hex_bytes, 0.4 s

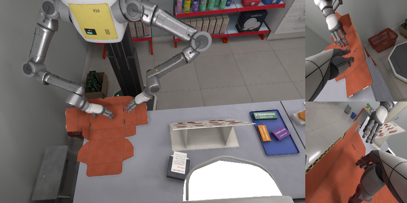R -423 1021 524, 2 100 -9, 100 -2 -3, 104, tips 9 -10 133, 25 112 135, 6 113 135, -11 114 131. L -139 988 580, 10 99 3, 97 -11 23, 41, tips 30 -102 104, 28 -153 108, 5 -165 110, -19 -157 105. Base. Camera 1886, -6 85 52, 100 7 0

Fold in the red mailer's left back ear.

81D7EB9A68008047E40008008008008008008008008008008008008004348A093978B814760A058008008007FF7EF7E38008008007FE7E57E6800800800
